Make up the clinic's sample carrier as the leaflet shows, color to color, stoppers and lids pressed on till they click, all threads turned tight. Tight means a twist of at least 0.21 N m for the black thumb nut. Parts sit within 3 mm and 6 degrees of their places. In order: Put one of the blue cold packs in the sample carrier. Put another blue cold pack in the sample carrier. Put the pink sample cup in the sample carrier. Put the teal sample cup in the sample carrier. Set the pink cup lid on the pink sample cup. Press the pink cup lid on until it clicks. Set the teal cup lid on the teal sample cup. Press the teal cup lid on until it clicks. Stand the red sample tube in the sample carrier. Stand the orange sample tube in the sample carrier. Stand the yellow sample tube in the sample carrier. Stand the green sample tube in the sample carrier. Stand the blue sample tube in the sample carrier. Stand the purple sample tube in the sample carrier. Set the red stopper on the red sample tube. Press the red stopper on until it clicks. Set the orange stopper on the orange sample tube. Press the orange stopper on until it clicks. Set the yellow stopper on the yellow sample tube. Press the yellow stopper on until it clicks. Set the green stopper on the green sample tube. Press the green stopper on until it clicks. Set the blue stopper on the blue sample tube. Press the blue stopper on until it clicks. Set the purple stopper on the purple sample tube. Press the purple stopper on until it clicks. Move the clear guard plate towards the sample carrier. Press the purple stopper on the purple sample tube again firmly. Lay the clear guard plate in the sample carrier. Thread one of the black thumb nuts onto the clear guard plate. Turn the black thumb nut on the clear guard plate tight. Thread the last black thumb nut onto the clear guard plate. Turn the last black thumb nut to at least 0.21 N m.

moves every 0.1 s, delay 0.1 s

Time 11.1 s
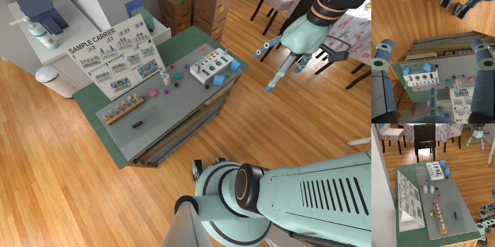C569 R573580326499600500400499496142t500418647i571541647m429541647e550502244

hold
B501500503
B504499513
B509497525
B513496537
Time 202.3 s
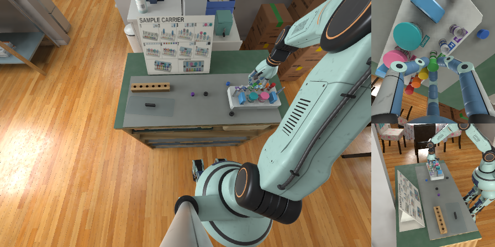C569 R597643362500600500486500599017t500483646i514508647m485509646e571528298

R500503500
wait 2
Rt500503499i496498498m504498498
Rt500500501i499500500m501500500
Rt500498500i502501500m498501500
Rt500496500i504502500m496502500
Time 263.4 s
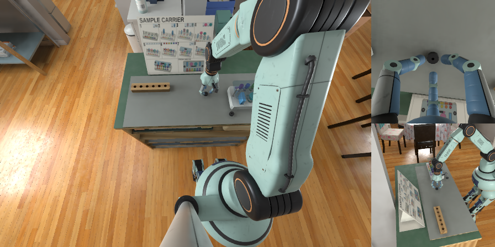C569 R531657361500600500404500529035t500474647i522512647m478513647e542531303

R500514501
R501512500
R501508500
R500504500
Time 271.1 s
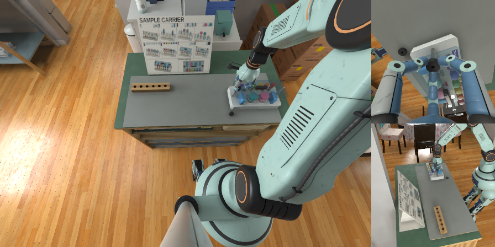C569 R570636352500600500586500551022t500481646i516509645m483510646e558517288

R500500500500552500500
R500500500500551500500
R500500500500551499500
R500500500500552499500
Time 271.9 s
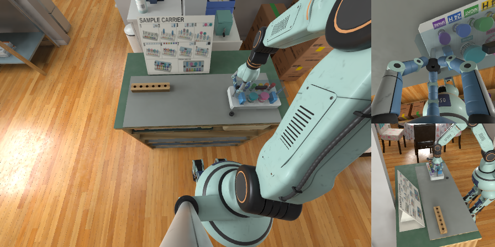C569 R570636352500600500552500415022t500481646i517509645m484510646e558517288

R500499500500548500500t500499500i501500500m499501500
R500499500500530500500t500497500i502502500m497502500
R500500500500510499500t500496500i502502500m497501500
hold
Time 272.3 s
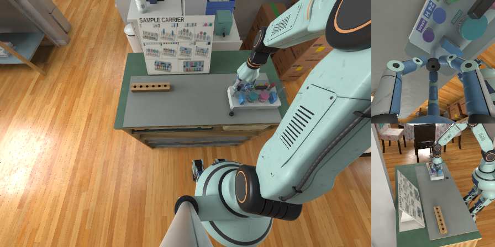C569 R570636352500600500508500400028t500478646i519510646m481512646e558517288

R499500500500500500500
R500500500500496500500t500499500i502501500m498501500
R500500500500477500500t500499500
R500500500500457500500t500499500i502501500
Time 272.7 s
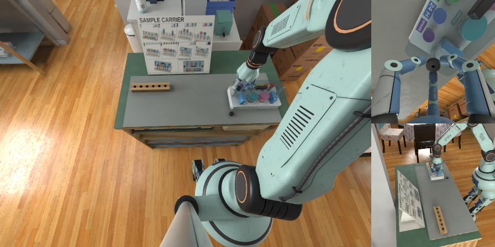C569 R570636352500600500524500403032t500476646i521511646m479512646e558517288

R500500500499449500500i501501501
R500500500499447500500
R500500500500446501500t500499500
R500500500500446501500
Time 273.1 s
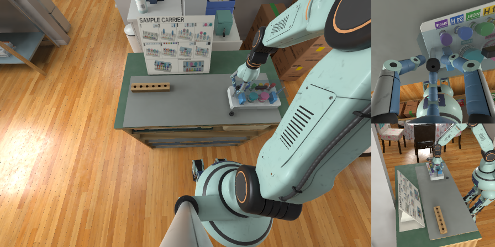C569 R570636352500600500586500450034t500475646i522512647m479512646e558517288

R500500500500447500500
R500500500499446500500
R500500500499446500500
R500500500500446500500
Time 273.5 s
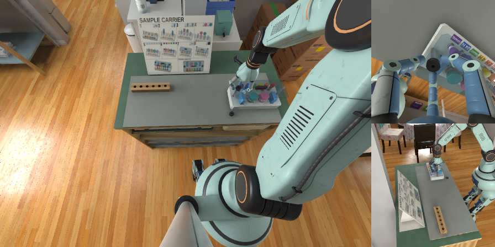C569 R570636352500600500596500529034t500475646i522512647m479512646e558517288

R500500500500447500500
R500500500499447500500
R500500500499447500500
R500500500500446501500
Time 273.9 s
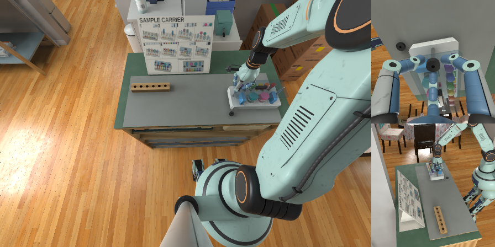C569 R570636352501600500545500589034t500475646i522512647m479512646e558517288

R500500500500446501500
R500500500499447500500
R500500500499447500500
R500500500500447500500
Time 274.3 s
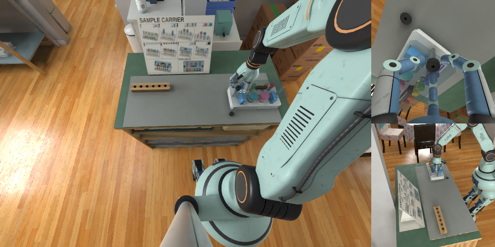C569 R570636352500600500465500594034t500475646i522512647m479512646e558517288

R500500500500447500500
R500500500500447500500
R500500500500447500500
R500500500499447500500
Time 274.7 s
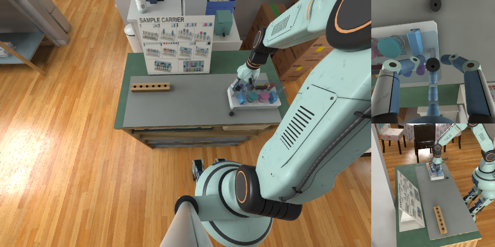C569 R570636352500600501408499539034t500475646i522512647m479512646e558517287

R500500500499447500500
R500500500500446500500
R500500500500446500500
R500500500500447500500t500504501i495497500m503498501
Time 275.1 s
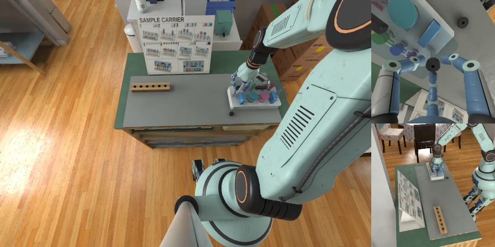C569 R570636352500600500409500459034t500475646i522512647m479512646e558517288

R500500500500447500500
R500500500500450500500t500505500m504498500
R500500500500470500500t500502499i498499499m502499499
R500500500500490500500t500505498i494496497m506497497
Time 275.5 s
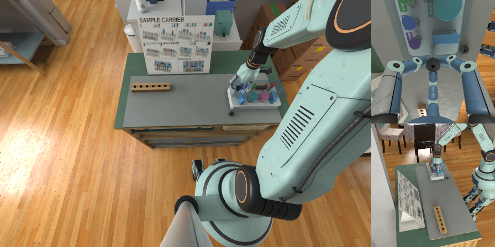C569 R570636352500600500454500411026t500479647i518511647m482511647e558517288

Rt500508496i489493494m510494495
Rt500506498i491494496m507496497
R500499500500504500500t500507497i490493495m509495496
R500499500500523500500
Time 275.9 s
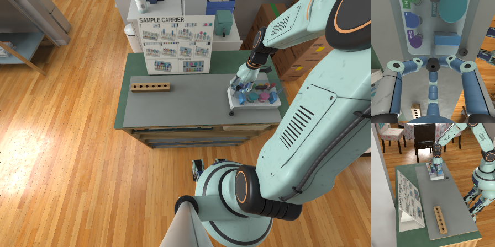C569 R570636352500600500453500412023t500480646i517510646m484510646e558517288

R500500500500543500500m508495496
R500500500500551500500t500508497i489493495m508494496
R500499500500554500500t500509496i487493494m510493495
R500499500500553500500t500510496i486492493m511492494
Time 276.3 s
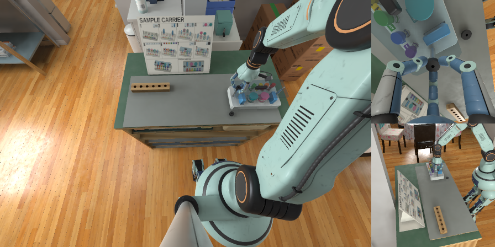C569 R570636352500600500406500465023t500480646i517510646m484510646e558517288

R500500500500553500500t500511495i486491492m512492493
R500500500500554500500
R500499500500554499500
R500499500500553499500
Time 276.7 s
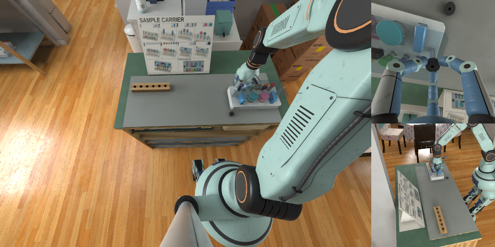C569 R570636352500600500411500545022t500480646i516510646m484509645e558517288

R500499500501554500500
R500499499501554500500
R500499499500553500500
R500499500500553500500
